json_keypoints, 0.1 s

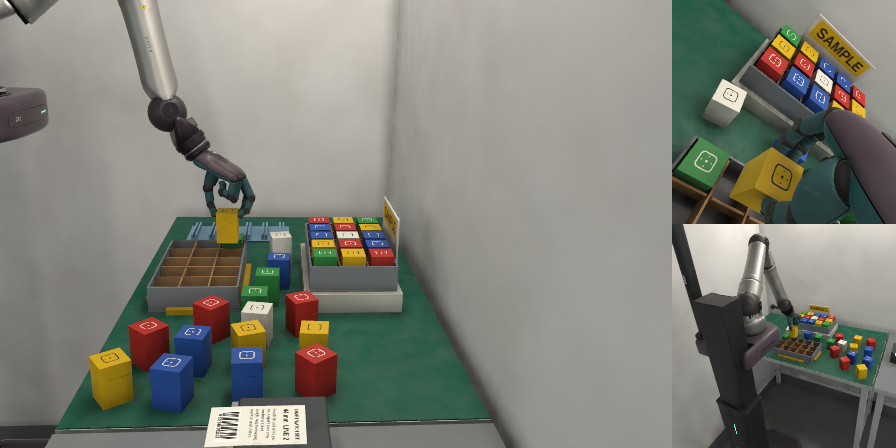R 530 55 148, 0 -1 -100, 100 0 0, 40, tips 14 19 124, 24 74 125, 6 74 125, -10 42 56, -22 42 51. Base. Camera 667 -1239 520, 7 95 -29, 100 -6 3
{"arm": {"points": [530.2, 55.5, 267.9, 499.9, 54.6, 148.0, 559.9, 54.8, 147.8], "thumb": [14.4, 19.2, 124.5], "index": [23.6, 74.1, 125.2], "middle": [6.0, 74.4, 124.9], "ring": [-10.4, 42.1, 56.3], "little": [-22.1, 41.6, 50.8]}, "base": [0.0, 0.0, 0.000]}

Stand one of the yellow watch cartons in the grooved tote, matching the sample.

{"arm": {"points": [532.1, 63.7, 268.2, 510.0, 63.5, 148.1, 555.5, 64.4, 148.4], "thumb": [15.1, 33.2, 122.2], "index": [23.5, 66.7, 123.8], "middle": [5.7, 67.9, 123.2], "ring": [-10.6, 42.3, 56.1], "little": [-21.6, 41.6, 51.1]}, "base": [-0.1, 0.1, 0.000]}
